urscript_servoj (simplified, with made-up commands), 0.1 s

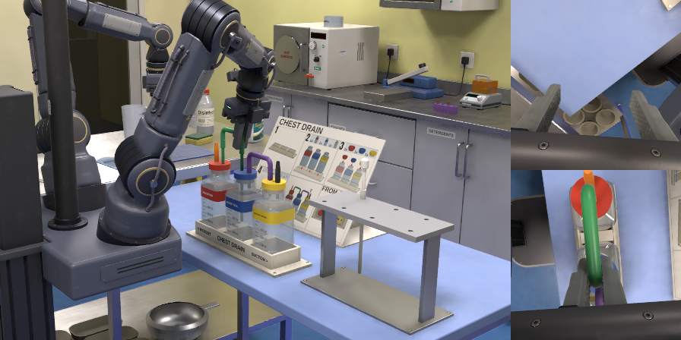R joints 15 14 36 108 -13 62 -62, 389 -105 1125, 1 29 -96, 100 -2 1, 11. L joints 8 5 14 105 -22 73 -34, 381 255 1142, 0 -1 -100, -72 -69 1, 74. Torso joints 588. Base. Camera -694 -1498 1534, 61 75 -26, 78 -63 1
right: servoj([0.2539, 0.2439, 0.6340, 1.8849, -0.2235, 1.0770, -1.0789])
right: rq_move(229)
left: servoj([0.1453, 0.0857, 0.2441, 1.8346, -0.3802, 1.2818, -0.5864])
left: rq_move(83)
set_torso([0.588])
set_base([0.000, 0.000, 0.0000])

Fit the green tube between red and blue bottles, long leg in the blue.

right: servoj([0.2555, 0.2579, 0.6274, 1.9031, -0.2335, 1.0498, -1.0770])
right: rq_move(238)
left: servoj([0.1451, 0.0862, 0.2444, 1.8329, -0.3800, 1.2834, -0.5865])
